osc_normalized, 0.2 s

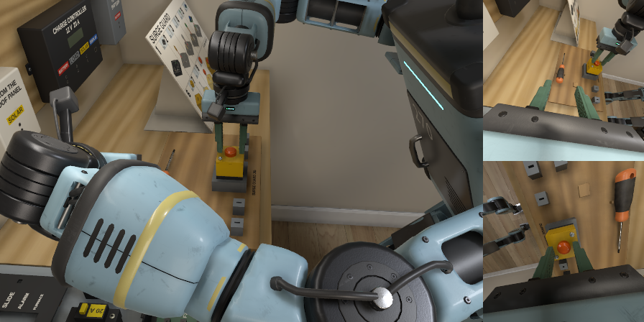R 486 -78 114, 0 0 -100, 100 -6 0, 36. L 647 133 222, -4 -80 -60, -100 4 1, 46. Base. Camera 468 561 578, -1 -79 -62, -100 -1 2

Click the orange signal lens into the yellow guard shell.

[-0.007, -0.030, 0.136, 0.000, 0.000, 0.000, 0.35, 0.000, 0.000, 0.000, 0.000, 0.000, 0.000, 0.16, 0.000, 0.000, 0.000]
